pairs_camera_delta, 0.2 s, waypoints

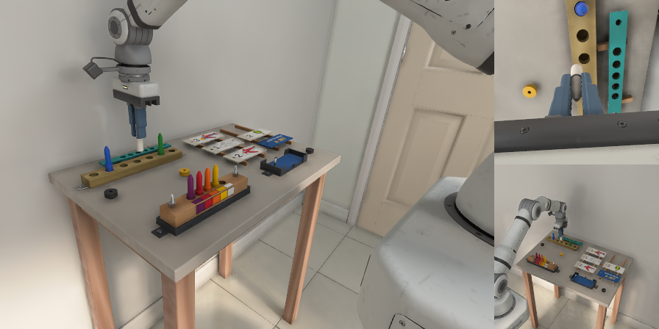R -258 -77 686, -8 91 41, -79 -31 53, 11. Base. Camera 1090, 7 -91 -41

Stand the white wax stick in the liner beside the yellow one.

position x=+47 y=+4 z=-25 rotation rx=-0.1 ry=+0.1 rz=-0.2 grip=-2
